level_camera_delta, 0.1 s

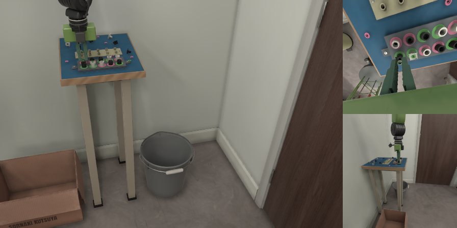R -314 565 1123, 0 100 0, 96 0 28, 12. Camera 1401, 2 58 81, 100 -4 0

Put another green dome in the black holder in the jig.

R500502500500500500498
